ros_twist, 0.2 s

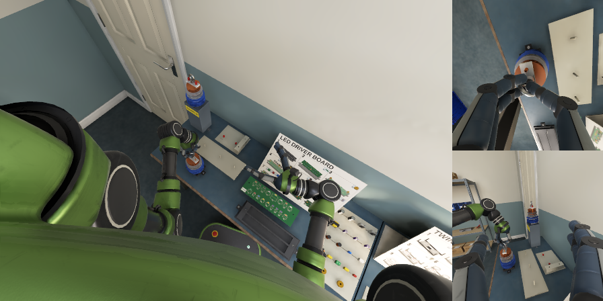R 418 -12 398, 53 85 0, 85 -53 0, 126, tips 0 -75 146, 12 74 147, -12 74 147. L 431 330 182, -9 8 -99, 76 -64 -12, 0, tips 0 6 143, 12 -9 146, -12 -9 146. Camera 92 22 1025, 43 15 -89, 33 -94 0

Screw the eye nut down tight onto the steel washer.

right_twist: {linear: {x: 0.000, y: 0.000, z: 0.000}, angular: {x: 0.00, y: 0.00, z: 0.00}}
right_gripper: {position: 0.126}
right_thumb: {thumb_x: 0.000, thumb_y: 0.000, thumb_z: 0.000}
right_index: {index_x: 0.000, index_y: 0.000, index_z: 0.000}
right_middle: {middle_x: 0.000, middle_y: 0.000, middle_z: 0.000}
left_twist: {linear: {x: -0.004, y: -0.002, z: 0.005}, angular: {x: -0.05, y: 0.01, z: 0.24}}
left_gripper: {position: 0.000}
left_thumb: {thumb_x: 0.000, thumb_y: 0.000, thumb_z: 0.000}
left_index: {index_x: 0.000, index_y: 0.000, index_z: 0.000}
left_middle: {middle_x: 0.000, middle_y: 0.000, middle_z: 0.000}
